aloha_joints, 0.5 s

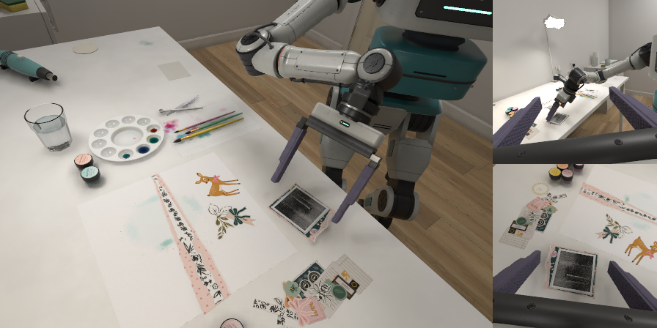R joints 51 43 -53 113 -150 103 77, 545 -284 48, 50 -30 -81, -50 -86 1, 128. L joints 40 28 -7 98 118 -86 136, 450 85 290, -8 -99 -7, -100 8 5, 128. Torso joints 249. Camera 934 -362 497, -70 -8 -71, -18 98 7
[0.702, 0.493, -0.130, 1.704, 2.055, -1.500, 2.377, 1.00, 0.895, 0.745, -0.920, 1.970, -2.619, 1.800, 1.350, 1.00, 0.249]

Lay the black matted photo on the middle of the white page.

[0.704, 0.492, -0.131, 1.703, 2.055, -1.501, 2.378, 1.00, 0.913, 0.754, -0.972, 1.954, -2.609, 1.758, 1.381, 1.00, 0.248]
